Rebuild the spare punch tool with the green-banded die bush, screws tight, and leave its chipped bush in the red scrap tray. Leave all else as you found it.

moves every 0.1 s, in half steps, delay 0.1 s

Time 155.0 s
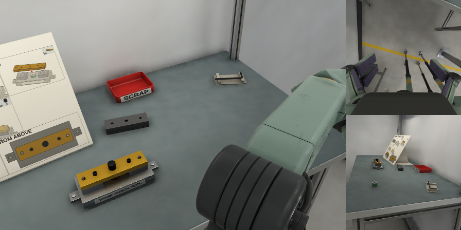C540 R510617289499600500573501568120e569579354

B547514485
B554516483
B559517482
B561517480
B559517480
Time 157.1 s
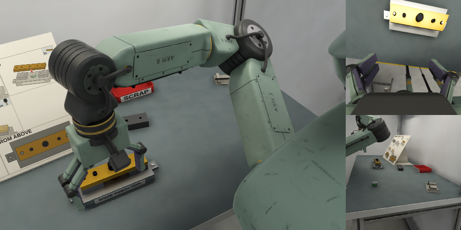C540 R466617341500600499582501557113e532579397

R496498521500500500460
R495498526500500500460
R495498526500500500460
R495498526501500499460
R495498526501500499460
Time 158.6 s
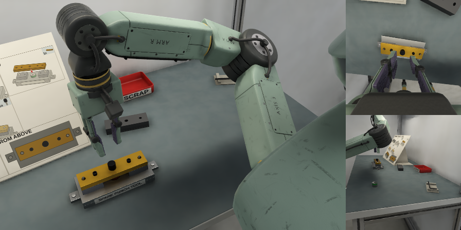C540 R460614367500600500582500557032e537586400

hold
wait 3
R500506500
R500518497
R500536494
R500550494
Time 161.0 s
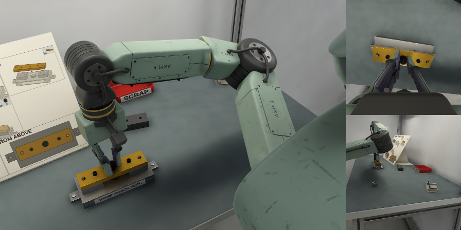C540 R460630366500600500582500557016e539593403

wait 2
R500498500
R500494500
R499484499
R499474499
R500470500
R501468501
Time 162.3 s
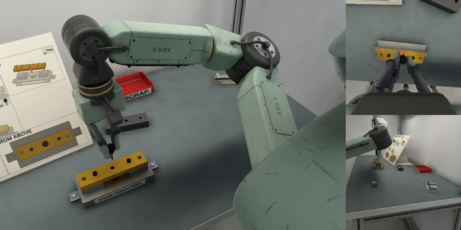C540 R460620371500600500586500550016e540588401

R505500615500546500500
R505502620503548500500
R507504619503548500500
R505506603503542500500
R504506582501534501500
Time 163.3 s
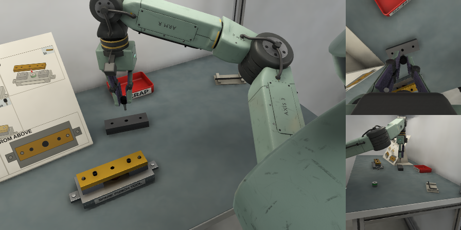C540 R463621415500600500600500492016e547589402

hold
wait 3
R499508499
R497518500
R497532500
R497544500
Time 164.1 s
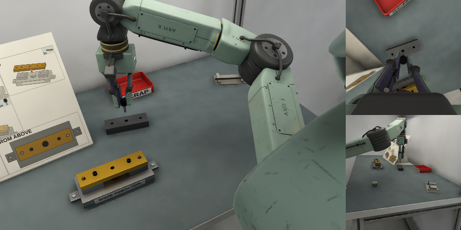C540 R462623415500600500600500492016e547590402

R499542501
R500534500
R500528500
R500524500
R500516500
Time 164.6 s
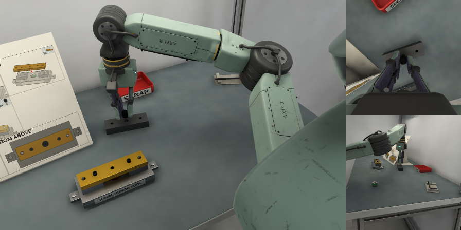C540 R462633415500600500600500492016e549595403

R500508500
R500504500
hold
hold
R500500500500500500516
hold
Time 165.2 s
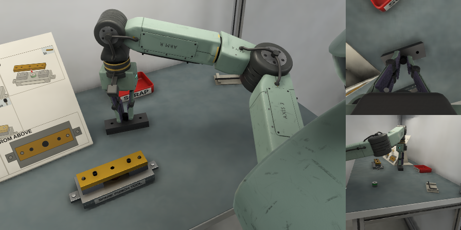C540 R462635415500600500600500492016e549596404

hold
hold
hold
hold
R500498500
R500494500
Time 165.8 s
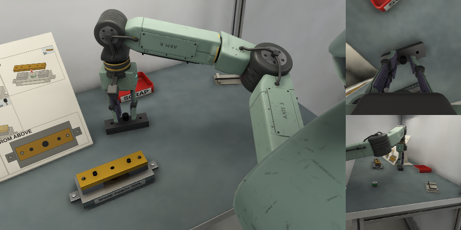C540 R462635415500600500600500492032e549596404

R500484500
R499472499
R499460496500502500500
R501452490499506499500
R505454474500520500500
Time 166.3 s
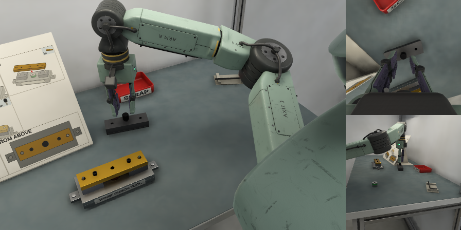C540 R462628414500600500600500491032e548593403

R509460450500538500500
R515474425500556500500
R516484401500572500500e525452477
R519496390500582500484
R519506387499584499500e517474486
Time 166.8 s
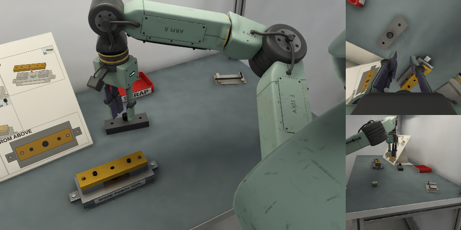C540 R465620395500600501583501445032e552583399

R517512394497578500500e506490494
R515514411497566500500e499504501
R512510433499550501500e499502501
R507508462497528500500e499498499
R501504482497514500500e499496499
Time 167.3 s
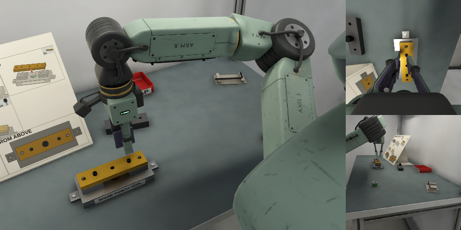C540 R469622372500600501538501407016e554579396

R500502494
hold
hold
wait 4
R500504500
R500512500
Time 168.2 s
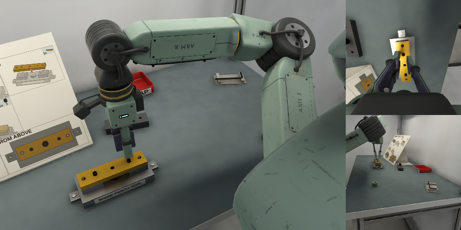C540 R469623370500600500534500406016e554579396

R500520500
R500526500
R501526499
R501522499
R500514500
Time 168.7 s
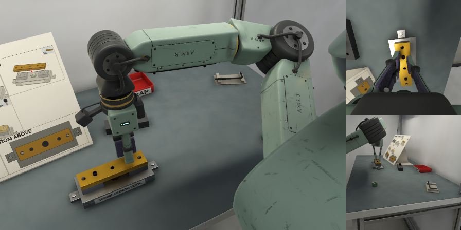C540 R469628370500600500534500406016e554580397

R500506500
R500502500
R500502500
R500502500500500500484
R500500500
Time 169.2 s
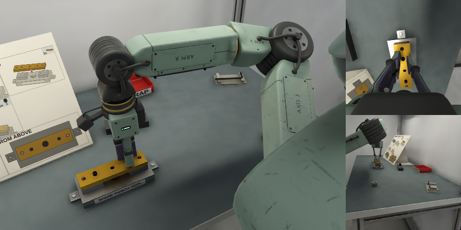C540 R469630370500600500534500406016e554581398

hold
hold
hold
hold
hold
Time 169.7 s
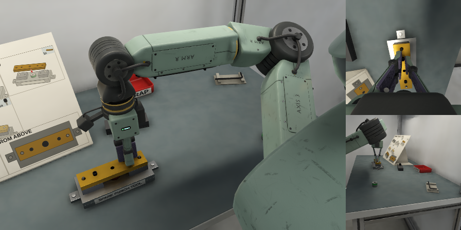C540 R469630370500600500534500406006e554581398

hold
R499500501500468500500
R500500500500436500500
R500500500500412500500
R499500501500398500500
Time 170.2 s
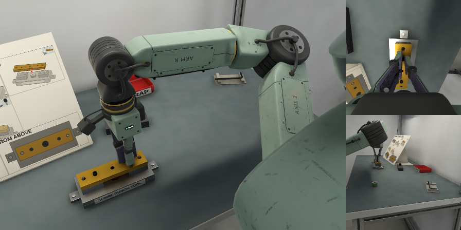C540 R469630370500600500562500421004e552587400

R499500501500392500500e490526510
R499500501500392500500e500508503
R499500501500390500500e501502501
R499500501499392499500e503498500
R499500501499392499500e499504501
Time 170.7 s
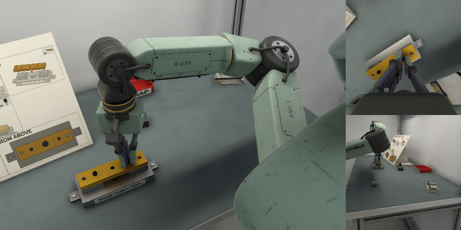C540 R469630370500600501600500501004e551591402

R499500501500392500500e500500500
R497500500499392501500e504490496
R497500500499392499500e500500500
R497500500499392499500e494506503
R497500500500394500500e494508503
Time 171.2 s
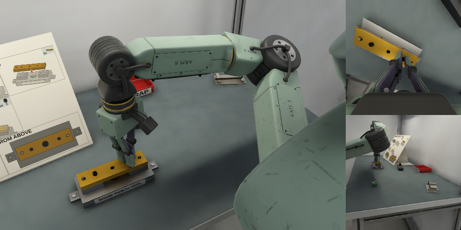C540 R469630371500600500550500587004e551591402

R497500500500406500500
R497500500500426500500
R499500499500456500500
hold
R499500499
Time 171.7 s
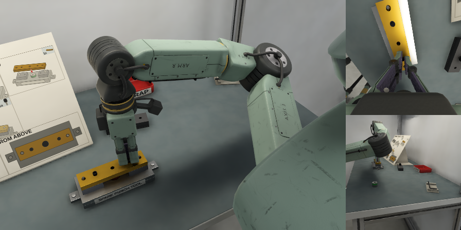C540 R469630371500600501477500597004e548596404

hold
R499500499499500501510
hold
hold
hold
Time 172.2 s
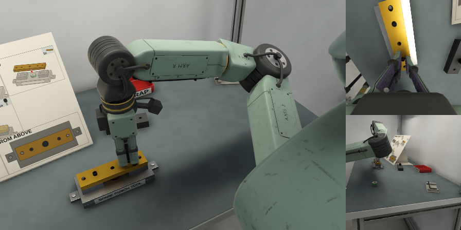C540 R469630370499600500476500597016e548597404

R500500500500506500500
R500496500500532500500
R501492499500562500500e515460487
R501494499500586500500e521448481
R500496500500600500500
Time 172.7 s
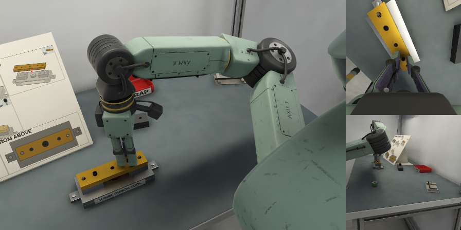C540 R469629370500600500518500598016e551590401

R501498501500608500500
R501500501500610500500e517462483
R500500500501606501500e507484493
R500500500501608501500e503500500
R500500500499608501500e501504501
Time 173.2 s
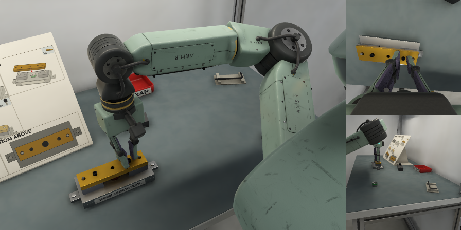C540 R469629370500600501589500546016e554582398

R501500499499608501500e501502501
R501500499500608500500e500500500
R500500500500608500500e497502500
R500500500500608500500e500500500
R500502500501606501500e499502501
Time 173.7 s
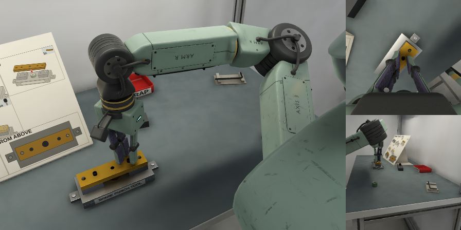C540 R469629370500600500580500440016e554582398

R500504500501596501500e500496497
R499506499500578500500e497506503
R500504500500544500500
R500502500500516500484e499508504
hold
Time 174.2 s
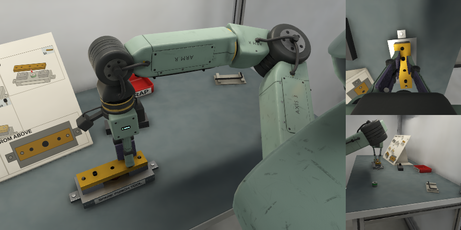C540 R469630370500600500535500406016e554583398

hold
hold
hold
hold
R499500501500494500500
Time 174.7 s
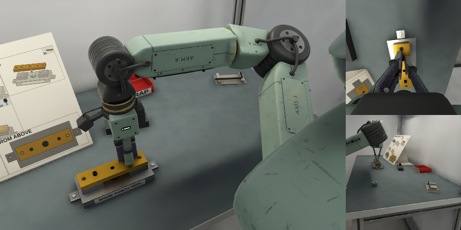C540 R469630370500600500534500406005e553583399

R499500501500468500500
R500500500500436500500
R500500500500410500500
R500500503500394500500e490526510
R499500501500390500500e497514506
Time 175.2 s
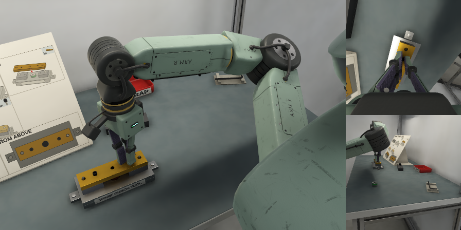C540 R469630370500600500577500436004e551590401

R499500501500386500500e500506503
R499500501499388499500e504494499
R499500501499386499500e500500500
R499500501499386499500e500500500
R499500501499386501500e503496497
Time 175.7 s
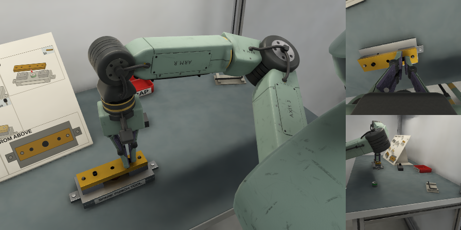C540 R469630370500600500593499536004e551591402

R497500500499388501500e499506501
R497500500500388500500e497500500
R497500500499388499500e493510504
R497500500499390499500
R497500500500404500500e492516506
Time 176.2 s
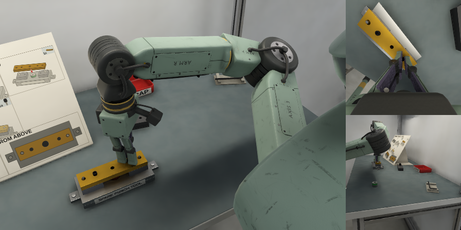C540 R469630371500600500515500599004e550592402

R499500499500420500500e500500500
R499500499500454500500
hold
R499500499
hold
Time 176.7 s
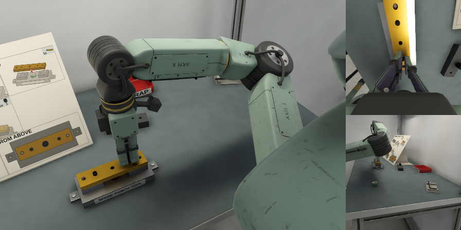C540 R469630371500600500467500594004e549595403

R499500499500500500510
hold
hold
hold
R500500500500506500500
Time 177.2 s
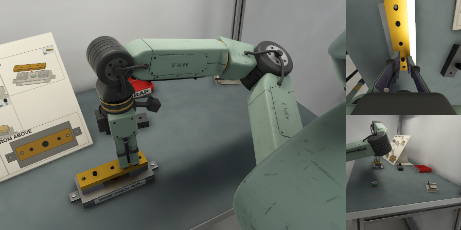C540 R469630370500600500467500594016e548595403

R500496500500532500500
R501494499500560500500
R503494500500586500500e522454483
R500498500500600503500
R500498500501608501500
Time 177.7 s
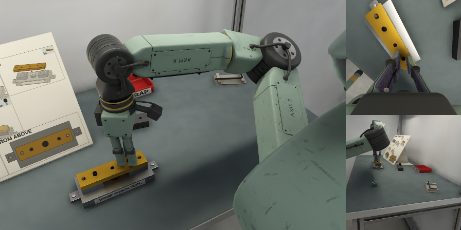C540 R469629370500600500528500596016e552586400

R501500499500606500500e510472487
R501500501499606501500e504498499
R501500501499606501500e504498499
R500500500500608500500e500500500
R499500499501608501500e496508504
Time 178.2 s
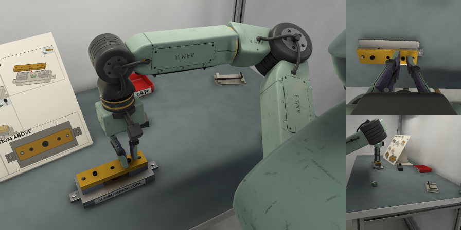C540 R469629370500600500592500538016e554582398

R500500500501608501500e500500500
R501500499500606500500e499498499
R501500499500608500500e501494496
R500502500500606500500e501498499
R500504500500592500500e499506504
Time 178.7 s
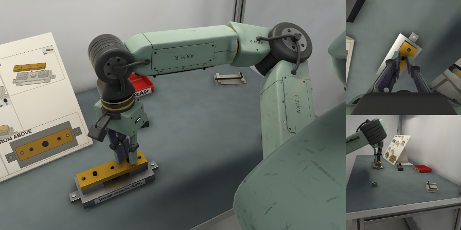C540 R469629370500600500575500434016e554582398

R499506499500574500500e499512507
R500504500500544500500
R500502500500514500484
hold
hold
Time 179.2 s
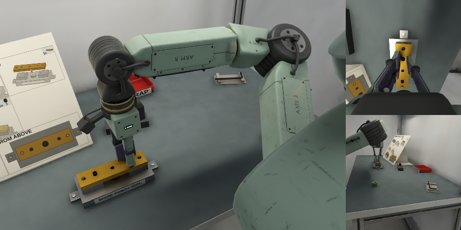C540 R469630370500600500547500412014e554583398

hold
hold
hold
R499500501501494501500
R499498501501470501500
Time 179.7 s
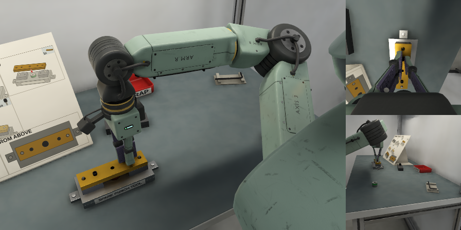C540 R469630370500600500548499412005e554583398

R500498500500440500500
R500498500500414500500
R499500501500398500500e489534514
R499500501499394499500e492520509
R499500501499394499500e499502501
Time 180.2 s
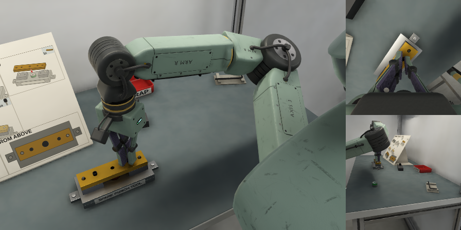C540 R469630370500600500593500463004e551590401

R499500501500392500500e501502501
R499500501500392500500e501502501
R499500501499394499500e501498499
R499500501499394499500e499504501
R497500500500392500500e500498500
